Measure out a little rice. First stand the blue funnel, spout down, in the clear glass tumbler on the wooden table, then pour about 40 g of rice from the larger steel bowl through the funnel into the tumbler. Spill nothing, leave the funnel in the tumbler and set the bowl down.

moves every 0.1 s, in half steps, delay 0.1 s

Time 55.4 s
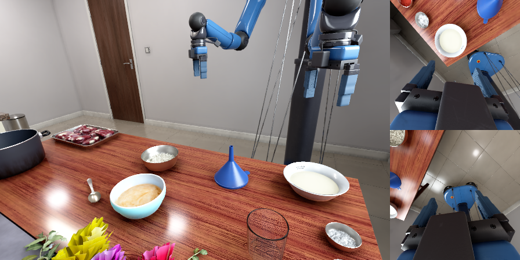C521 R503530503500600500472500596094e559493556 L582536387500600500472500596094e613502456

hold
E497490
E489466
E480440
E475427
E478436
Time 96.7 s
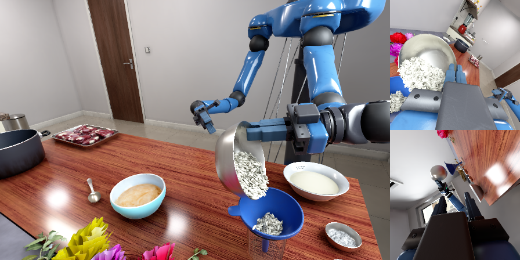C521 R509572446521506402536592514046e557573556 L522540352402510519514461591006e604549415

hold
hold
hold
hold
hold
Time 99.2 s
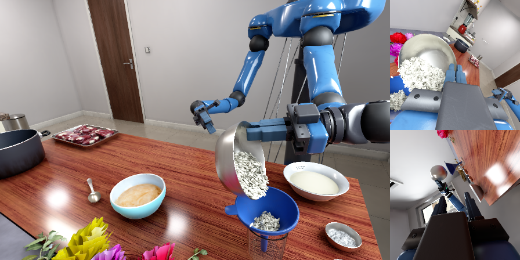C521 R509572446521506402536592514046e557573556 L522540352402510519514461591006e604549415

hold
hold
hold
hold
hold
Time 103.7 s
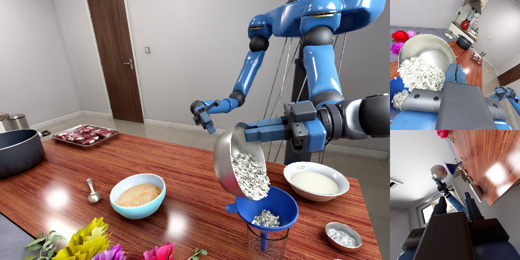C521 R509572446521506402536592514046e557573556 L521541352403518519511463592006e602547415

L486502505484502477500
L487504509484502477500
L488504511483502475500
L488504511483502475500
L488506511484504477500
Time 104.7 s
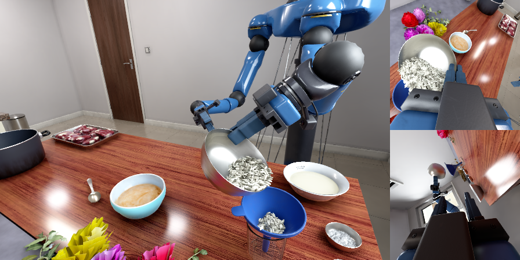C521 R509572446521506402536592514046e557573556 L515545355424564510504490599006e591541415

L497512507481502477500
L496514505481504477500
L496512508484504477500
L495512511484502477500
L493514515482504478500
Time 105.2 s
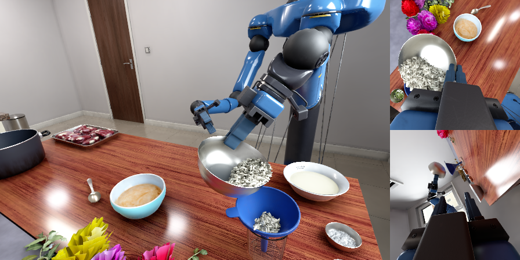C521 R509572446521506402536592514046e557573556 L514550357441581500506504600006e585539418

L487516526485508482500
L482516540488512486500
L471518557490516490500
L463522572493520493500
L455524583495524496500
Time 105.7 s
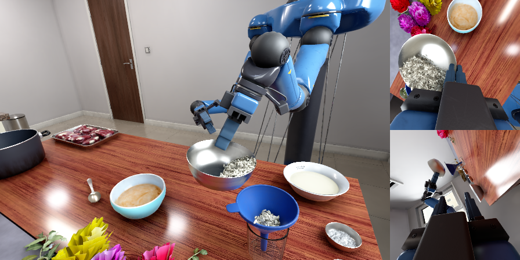C521 R510572446521506402536592514046e557573556 L508556368455589494519516597006e577544427

L453522587496526498500
L456522590497526500500
L456524590497524500500
L454524591497524500500
L454522591496526498500
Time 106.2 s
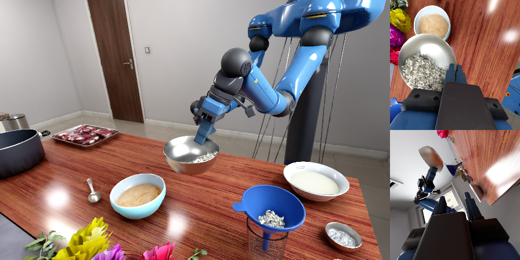C521 R509572446521506402536592514046e557573556 L495563393457590502541518589006e571552439

L454524591496526498500
L453524589497524500500
L456524590497524500500
L456524590497526500500
L456524587496526501500
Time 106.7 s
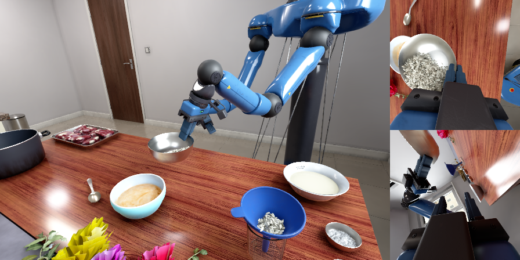C521 R509572446521506402536592514046e557573556 L483570416460591510560518578006e566554448

L457524582496522501500
L466530570497518500500
L471536557498516501500
L480544538498512501500
L491546521498506501500
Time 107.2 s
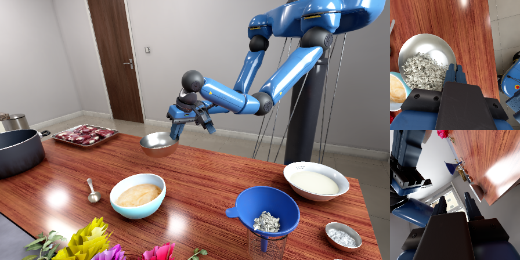C521 R509572446521506402536592514046e557573556 L472580438463591516576519562006e562555459

L495546511
L498542504
L501530502
L502522499
L502514499
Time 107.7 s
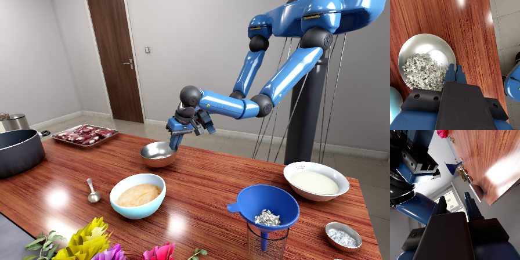C521 R509572446521506402536592514046e557573556 L470591440463592517577520561006e563558461

L502510499500500500524
hold
L500498500
hold
hold
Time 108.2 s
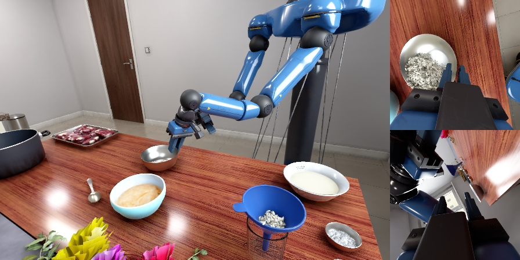C521 R509572446521506402536592514046e557573556 L470594440463591517577519561026e564558461

hold
hold
hold
hold
hold
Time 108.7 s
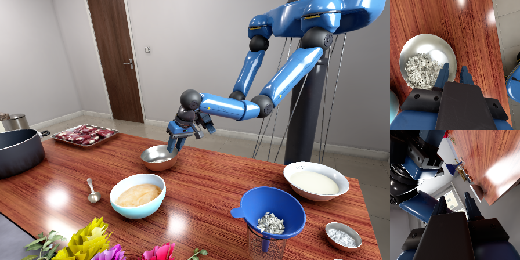C521 R509572446521506402536592514046e557573556 L471594440463591517577520561030e564559461

L502500499
hold
hold
hold
hold
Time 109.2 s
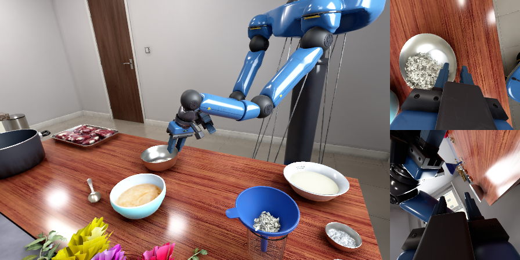C521 R509572446521506402536592514046e557573556 L471594440463591517577520561030e564559461

L505488497
L510476493
L516466488502498499500
L521462485503494498500
L527466476506488498500
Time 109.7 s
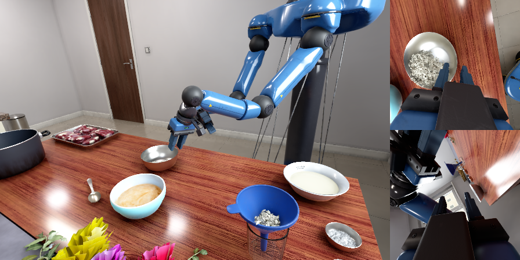C521 R509572446521506402536592514046e557573556 L473589438463592517576519562030e564559460

L530472467509482499500
L531478461510476498500
L532482455510472498500
L533486453512472499500
L534490451513470498500
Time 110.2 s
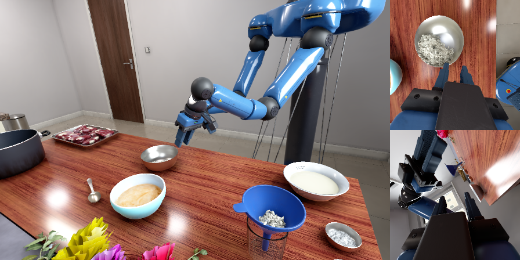C521 R509572446521506402536592514046e557573556 L481582429462591517563513576030e568560455

L534490451513470498500
L534490451513470498500
L534490451513470498500
L534490451513470498500
L534490451512470496500
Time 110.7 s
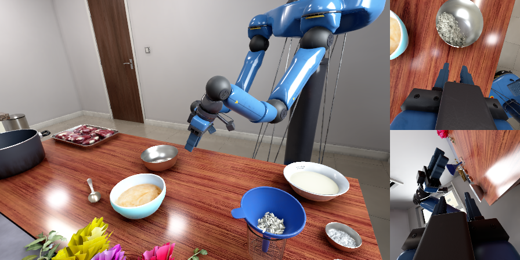C521 R509572446521506402536592514046e557573556 L490579415458589517539501592030e573561448

L533488450512470496500
L533488450513470498500
L534490451513468498500
L534490451513468498500
L534488451513470498503
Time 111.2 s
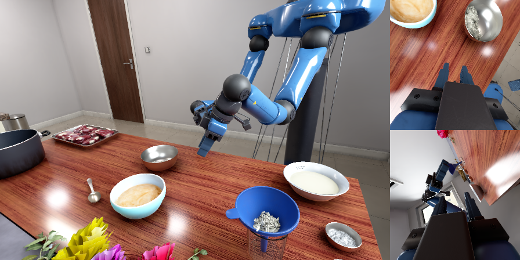C521 R509572446521506402536592514046e557573556 L500577401455588515510488599030e578560441

L534490451513470498500
L533490450513470498500
L533490450512470496500
L534490451512470496500
L534490451513470498500
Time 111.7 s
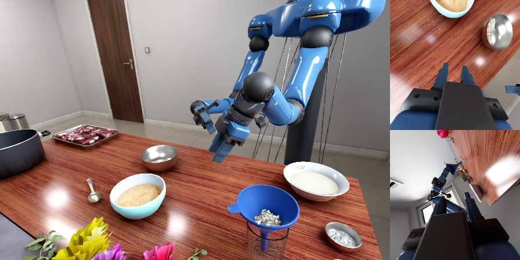C521 R510572446521506402536592514046e557573556 L509574387453587513480475595033e583558434

L533488450513470498500
L533488450513470498500
L534490451513470498500
L534490451510468498500
L536490450510468498500
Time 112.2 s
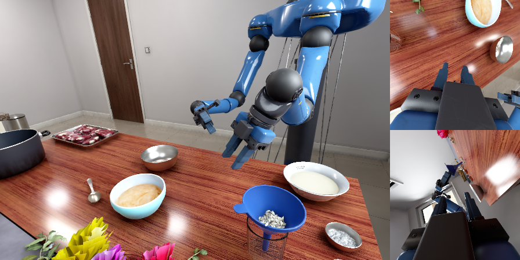C521 R510572446521506402536592514046e557573556 L519571373452587511453464581033e587554427

L536490450513470498500
L533488450513470498500
L534490451513470498500
L536490450513470498500
L534490451513470498500
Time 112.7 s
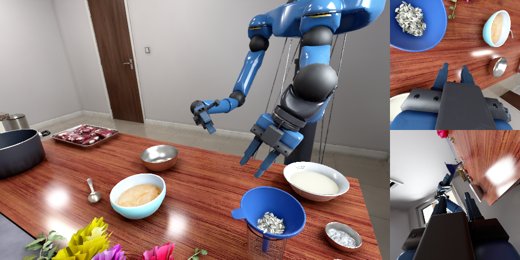C521 R510572446521506402536592514046e557573556 L529568359451587507431457558033e591549420

L534488451512470496500
L536490450512470496500
L534490451512470499503
L534490451512468499500
L533490453512470496500
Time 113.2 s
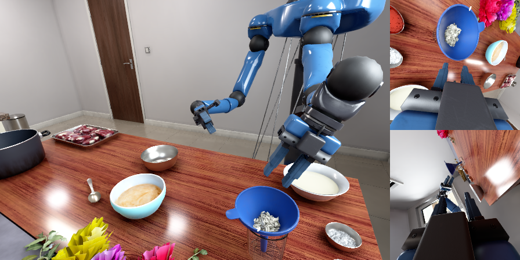C521 R509572446521506402536592514046e557573556 L539566344451587503416452527033e597539412

L532490455510474498500
L528490460509476499500
L523492469508480497500
L515494480506486498500
L508498490
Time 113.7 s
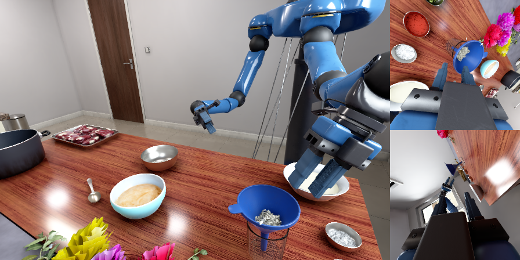C521 R510572446521506402536592514046e557573556 L546563334453588501412453504036e599530407

L502498496500498500500
hold
hold
hold
hold
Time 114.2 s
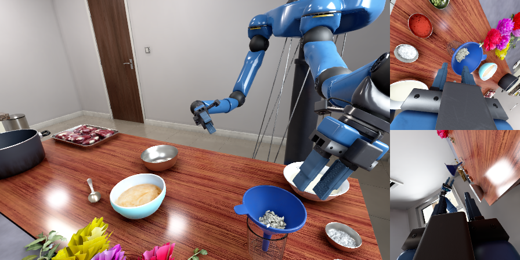C521 R510572446521506402536592514046e557573556 L547563332453588501412453500036e600528406

hold
hold
hold
hold
hold
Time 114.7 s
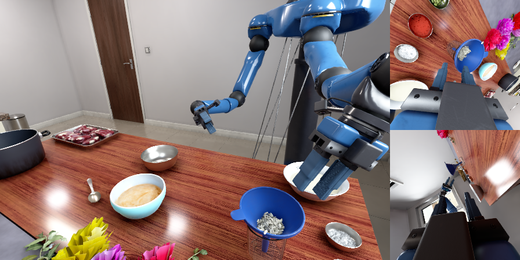C521 R510572446521506402536592514046e557573556 L547563332453588501412453500036e600528406

hold
hold
hold
hold
hold
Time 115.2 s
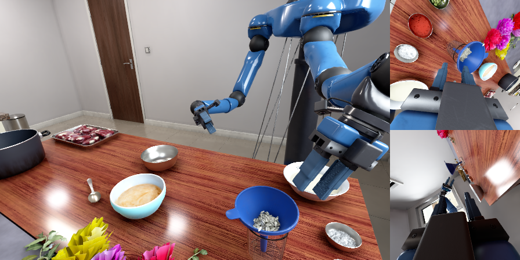C521 R510572446521506402536592514046e557573556 L547563332453588501412453500036e600528406

hold
hold
hold
hold
hold
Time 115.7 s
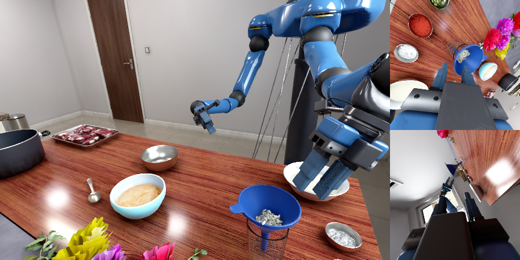C521 R510572446521506402536592514046e557573556 L547563332453588501412453500036e600528406

hold
hold
hold
hold
hold
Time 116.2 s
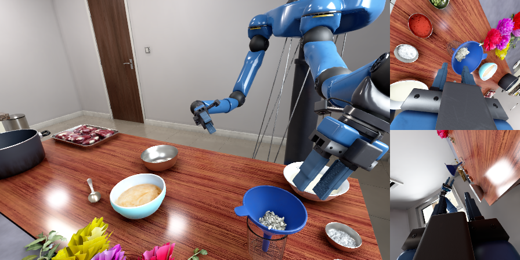C521 R510572446521506402536592514046e557573556 L547563332453588501412453500036e600528406

hold
hold
hold
hold
hold
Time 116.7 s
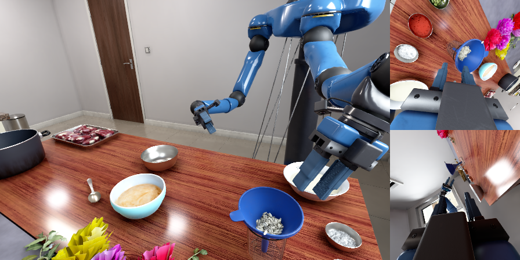C521 R510572446521506402536592514046e557573556 L547563332453588501412453500036e600528406

hold
hold
hold
hold
hold
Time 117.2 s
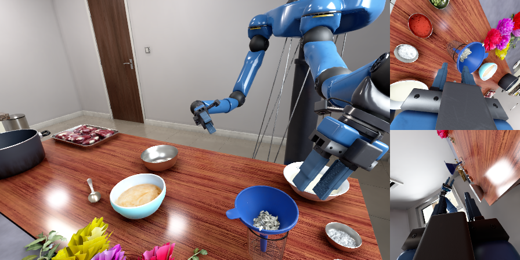C521 R510572446521506402536592514046e557573556 L547563332453588501412453500036e600528406

hold
hold
hold
hold
hold
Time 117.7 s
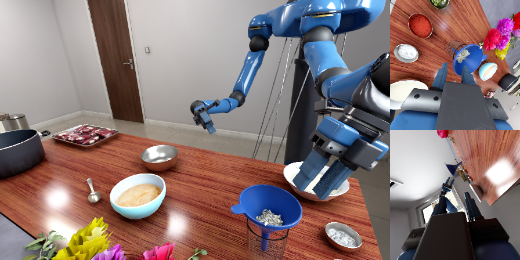C521 R510572446521506402536592514046e557573556 L547563332453588501412453500036e600528406

hold
hold
hold
hold
hold
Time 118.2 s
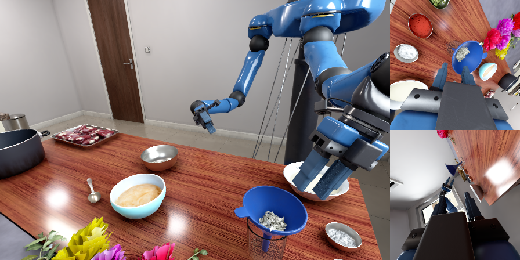C521 R510572446521506402536592514046e557573556 L547563332453588501412453500036e600528406

hold
hold
hold
hold
hold
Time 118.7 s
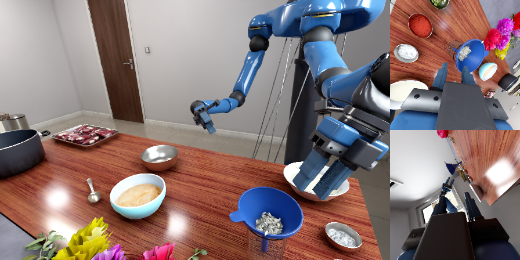C521 R510572446521506402536592514046e557573556 L547563332453588501412453500036e600528406

hold
hold
hold
hold
hold
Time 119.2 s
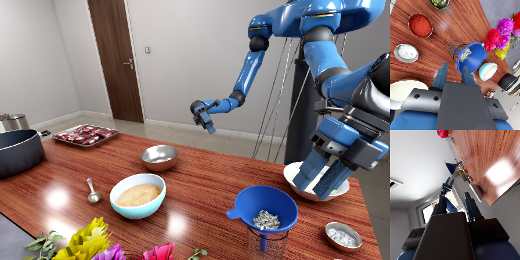C521 R510572446521506402536592514046e557573556 L547563332453588501412453500036e600528406

hold
hold
hold
hold
hold
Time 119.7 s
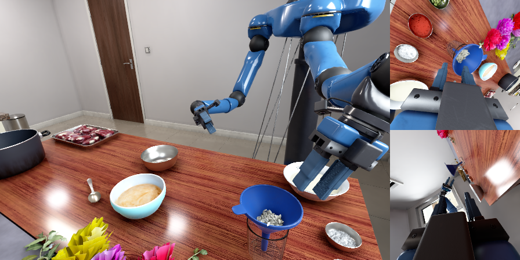C521 R510572446521506402536592514046e557573556 L547563332453588501412453500036e600528406

hold
hold
hold
hold
hold
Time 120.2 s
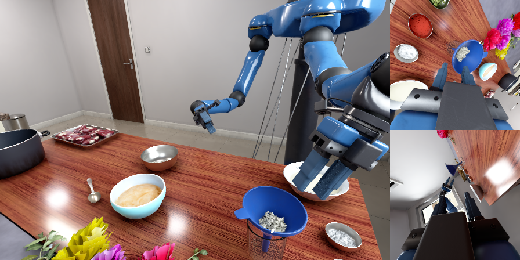C521 R510572446521506402536592514046e557573556 L547563332453588501412453500036e600528406

hold
L500500500
L497508502500494500500
L491518504500488500500
L485528506500488500500
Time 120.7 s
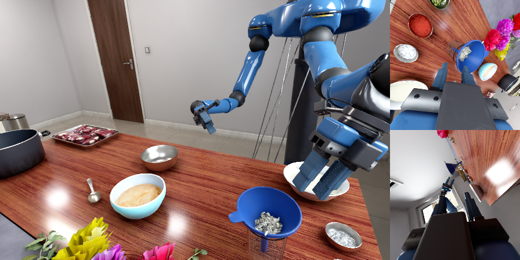C521 R510572446521506402536592514046e557573556 L547565332453588499412453497036e599531407

L482530505500488500500
L482530503500488500500
L484528502500492500500
L488522501498496501500
L492516499
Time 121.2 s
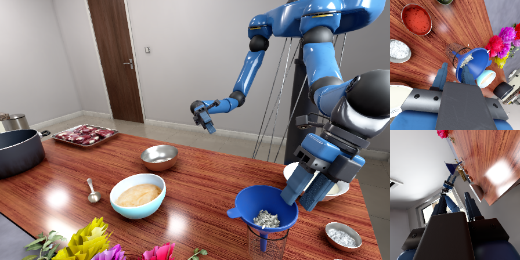C521 R509572446521506402536592514046e557573556 L542572333453588495412453489036e597536410

hold
L498502501
hold
L500500500500500500464
hold
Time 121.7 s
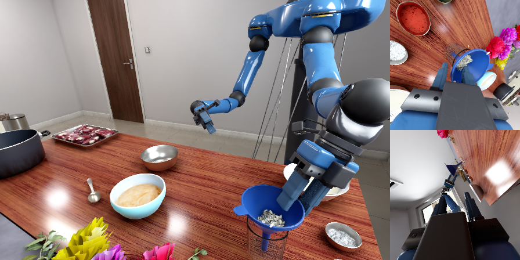C521 R510572446521506402536592514046e557573556 L541575333453588494413453489036e597536410

hold
L501498502
hold
hold
hold
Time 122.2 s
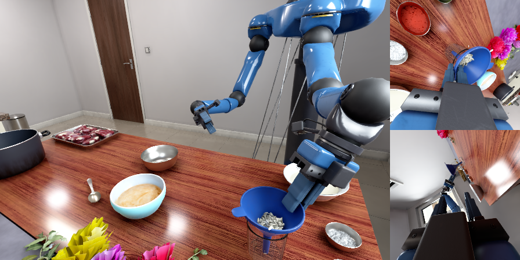C521 R510572446521506402536592514046e557573556 L541575333453588494413453489009e597536410

hold
L500494500
L500490500
L500484500
L500478500
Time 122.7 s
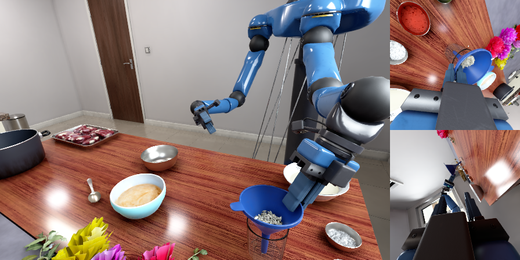C521 R509572446521506402536592514046e557573556 L541574333453588494413453489009e597536410

L501476502
L501476502
L500478500
L500482500
L500488500
